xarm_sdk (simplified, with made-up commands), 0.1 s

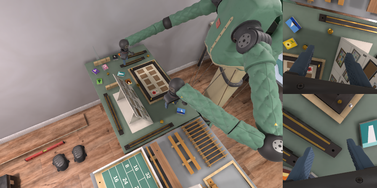R 817 -244 88, 0 1 -100, 27 96 1, 62. L 504 410 332, 0 0 -100, 92 39 0, 58. Base. Camera 731 945 1267, -3 -56 -83, -100 5 1
right.set_servo_cartesian([816.8, -244.1, 88.0, 179.6, -0.2, 164.3])
right.set_gripper_position(481)
left.set_servo_cartesian([504.1, 410.3, 332.4, -179.8, 0.0, 113.2])
left.set_gripper_position(445)
base.move(0.0, 0.0, 0.0)

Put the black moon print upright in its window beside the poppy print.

right.set_servo_cartesian([857.3, -294.4, 83.6, 180.2, 0.0, 144.3])
left.set_servo_cartesian([503.9, 410.3, 332.6, -179.7, 0.1, 113.2])
